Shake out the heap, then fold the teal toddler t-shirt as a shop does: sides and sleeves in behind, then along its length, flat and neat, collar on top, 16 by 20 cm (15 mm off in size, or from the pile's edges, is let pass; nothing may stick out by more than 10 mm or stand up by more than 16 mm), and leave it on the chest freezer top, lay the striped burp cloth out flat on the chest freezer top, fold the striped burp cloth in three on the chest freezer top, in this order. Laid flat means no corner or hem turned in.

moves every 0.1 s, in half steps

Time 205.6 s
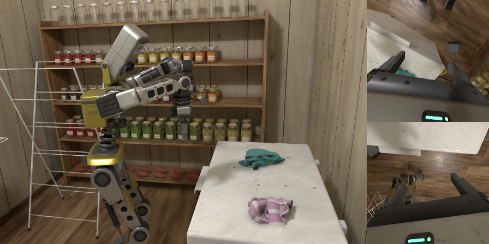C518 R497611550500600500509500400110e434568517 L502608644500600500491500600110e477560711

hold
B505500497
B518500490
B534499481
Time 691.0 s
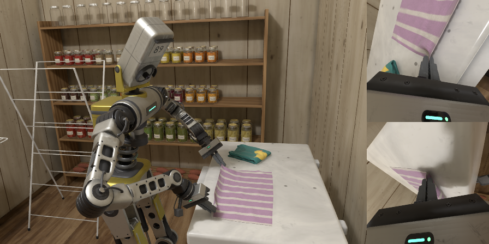C518 R521669503567571519429556542002e435616442 L542669595556574462420559497002e482617680

R471514504500500503500e454532520 L470514508e440536493
R487508501 L486506505501500501500e472516496
L499502501e495504497
R500500500 Le501500499
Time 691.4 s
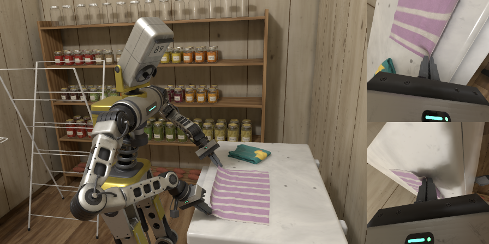C518 R519670503567572519428556542002e429620444 L539670596555575463419559498002e474622679

hold
hold
hold
R500500500500500500510 L500500500501500501510
R500500500500500500514 L500500500501500501514
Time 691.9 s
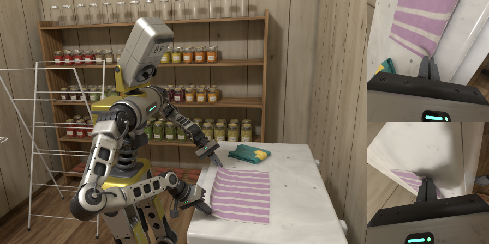C518 R519670503567572519429556542010e429620444 L539670596555575463419559498012e474622679

R500500500 L500500500
R496504501501498501500 L499502501
R487502498 L491502508500500503500
R478502496503498506500 L482502513500500506500
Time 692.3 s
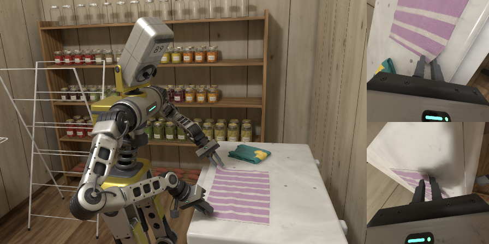C518 R518670503567571520428556542016e429619444 L539670596555575463419558498016e474621680

R473502494501498507500 L479502516498502507500
R475502493501496507503 L479500516498502507503
R476500494501496507500 L481500517498502507500
R474500492500496508504 L479498519500502508504
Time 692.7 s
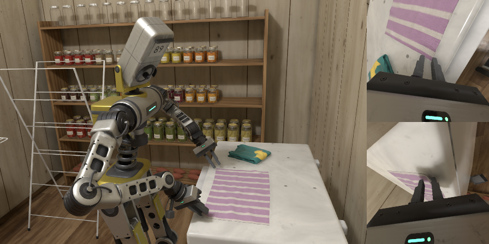C518 R513670502563574522425552541018e427613441 L534670599550577461416554498019e474613684

R473488484502494514500 L480486526502506514500
R474474477503492521503 L484474530506508522500
R491462481499490525500 L499464520509508525500
R505462488493490525500 L511462509510508523505
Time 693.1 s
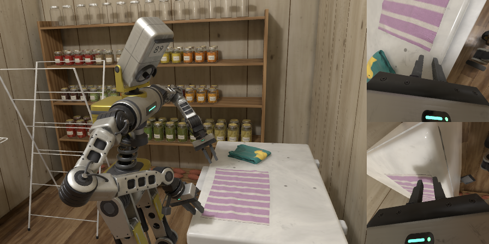C518 R509665498551582525416541537025e427604438 L532665605538585462409542504022e483595688

R513460494492492526500 L517462504512508522500
R513460494490492528505 L515462502513506523503
R513462494490490528500 L513460502513508523500
R512464492490492525500 L511464501512508522500
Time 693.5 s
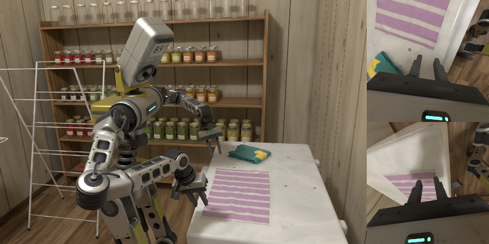C518 R511657496532592522408526529030e437607438 L535657605521593469404526512030e487602685

R506476495495494515500 L507476499506506513500
R501492499497498505500
hold
hold
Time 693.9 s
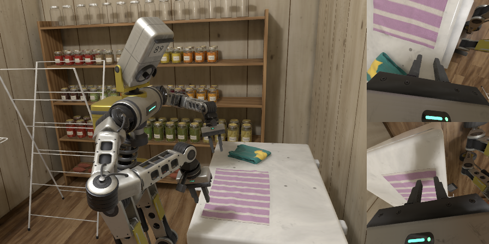C518 R512653496525595520405520526030e442609439 L536654605515595471403520516030e490606683

hold
hold
B500500495
B500500481
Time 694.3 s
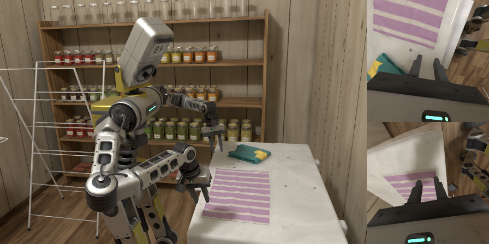C518 R511654495526595520406520527030e442609439 L536654604515594471403520517030e490606682

R499500499 B500500463
B500500453
B500500456
B500500470
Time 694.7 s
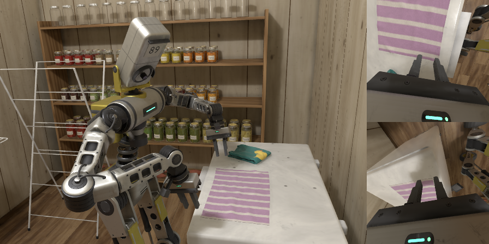C518 R502654486528595517410520538030e427609440 L540654592511595469406520528030e504606675

hold
R501500501
hold
hold
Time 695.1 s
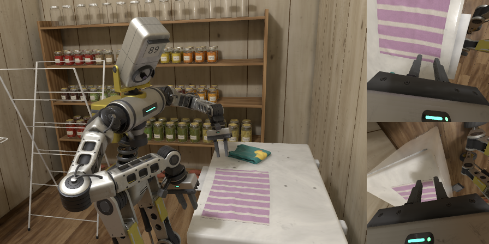C518 R501654486528595516410520539030e424609440 L541654591511595469407520529030e506606674

hold
R531500499503514503500 L490500468506514497500
R565500498504528507500 L482502435510528493500
R581502497504536510500 L480500415513534491500
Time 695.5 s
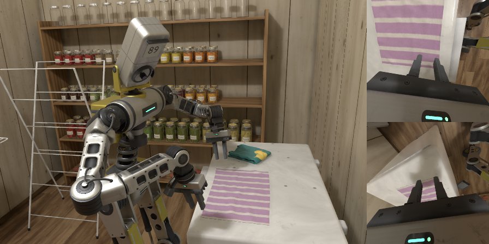C518 R508654486527595515414517548030e431613441 L538654584510595471410521539030e510615667

R581500497505536509500 L477500418515534492500
R577498498505536509500 L476498419515534492500
R577500498505536509500 L479498420513534491500e555528402
R578500497505534509500 L479498420512534492500e557502408
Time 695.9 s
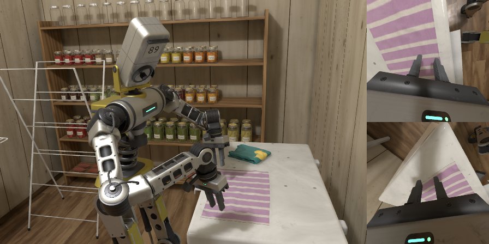C518 R527654485523597512431508572030e449618447 L533654565510597480427521565030e522627645

R578500497505534509500 L479500422513534494500e560484411
R577500498505536509500 L479500422513534494500e557474408
R575500500504536507500 L480500421512534492500e552466408
R559506500503534506500 L480506421512536495500e539470411
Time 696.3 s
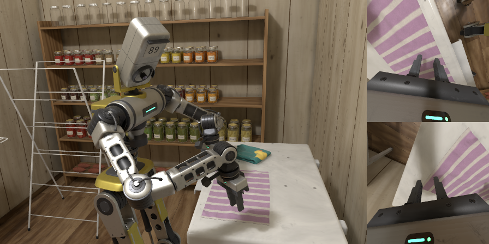C518 R541654484520597510449501586030e464619455 L529654550511598486444518581030e534622626

R542514502501534504500 L481514423510536496500e522482413
R535518503501534504500 L480518424510536499500
R534516505501534504500 L481518423508536500500
R534516505501534504500 L483516424508536500500
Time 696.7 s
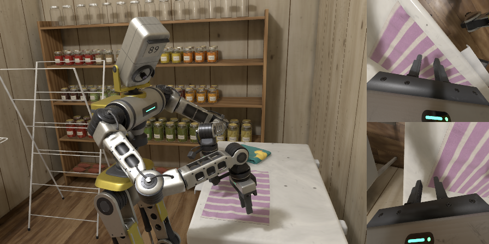C518 R549657485518598507472498596030e472619461 L525657534510599492468511594030e537619607

R534518505501534504500 L483516424507538499500
R534518505501532504500 L481516423509538498500
R534516505501532504500 L483518424510536499500
R534516505501534504500 L483518424510536499500
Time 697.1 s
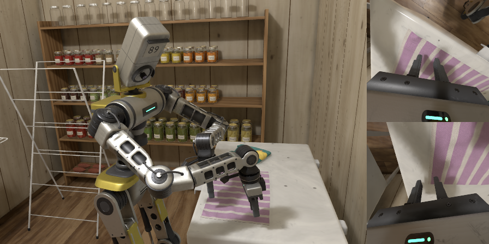C518 R557661486515599503500497600030e479618467 L521661515508600497498503600030e534616589

R534518505501534504500 L483516424510536499500
R534518505501534504500 L483516424507536499500e463490420
R531516504501532504500 L484516428507534499500
R521508503 L490510456504522499500
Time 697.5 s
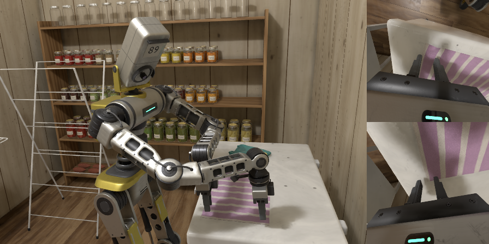C518 R564665487512599501522496598030e486616475 L517664502509600501521497598030e527613572

R508502500500506500500 L498502483
hold
hold
hold
hold
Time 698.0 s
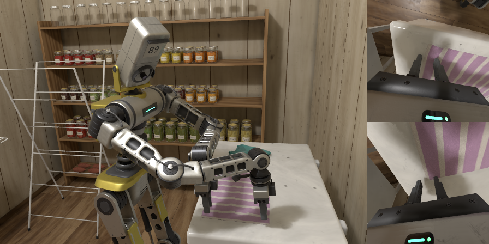C518 R565665487512599501524496597030e487615476 L517665499509600501525496597030e526612569

R496514498 L497514500
R493528498499500499500 L497528500501500501500
R492536497 L496536498
R495530497 L496532498
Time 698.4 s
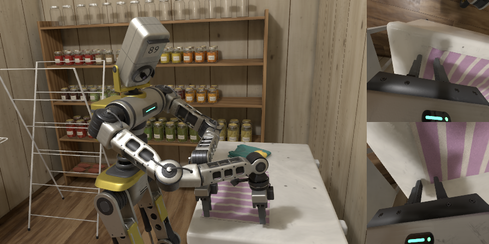C518 R564670486513599501524496597030e485618476 L516670499509600502524496597030e524614569

R496520498 L497520500
hold
hold
hold
R500500500 L500502500
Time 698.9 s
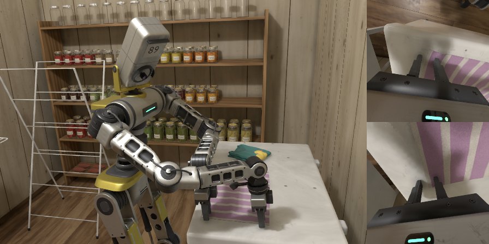C518 R563672486513599501524496597030e484619476 L516672499509600502525496597030e524615569

R501502499 L500504500
R501506499 L500506500
R500506500 L500506500
R500508500500500500495 L500504500500500500495
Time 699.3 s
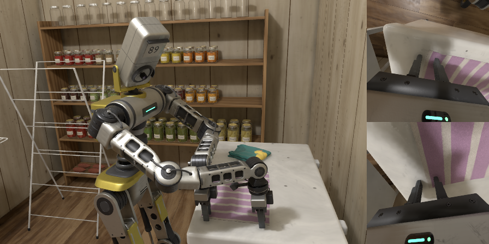C518 R563673486513599500524496597030e485619476 L516673499509600502524496597030e524615569

L500506500
hold
hold
R500506500500500500495 L501506501500500500495
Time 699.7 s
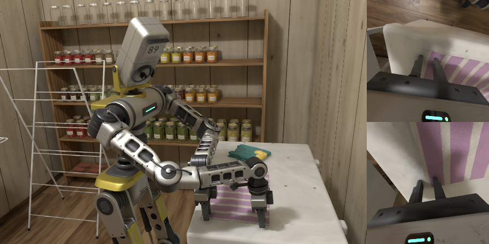C518 R563673486513599501524496597020e485619476 L516673499509600502525496597021e523615569

hold
R500508500500500500495 L501504499500500500492
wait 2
L501506501
R499506499
hold
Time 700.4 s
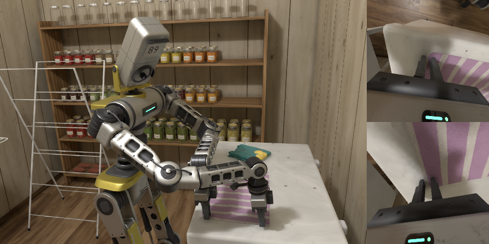C518 R563673486514599501524496597015e485619476 L516673499509600502525496597013e524615569

R499508499 L500504500500498500503
hold
L501506501500500500497
hold
